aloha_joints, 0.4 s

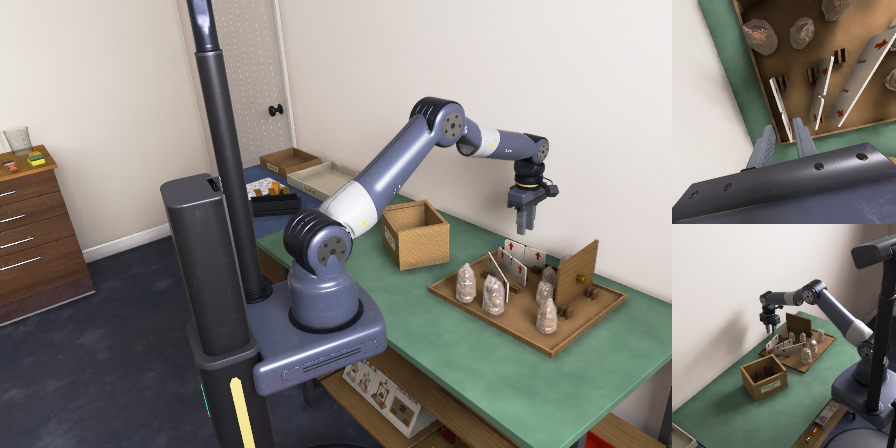R joints -8 65 43 0 71 83, 685 87 120, 1 0 -100, -96 -27 -1, 28. Torso joints 562. Base. Camera -238 -882 782, 33 84 -43, 91 -40 -9
[-0.138, 1.143, 0.750, -0.003, 1.239, 1.441, 0.26, 0.562, 0.000, 0.000, 0.000]

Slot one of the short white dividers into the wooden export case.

[-0.137, 1.214, 0.748, -0.003, 1.169, 1.440, 0.26, 0.562, 0.000, 0.000, 0.000]
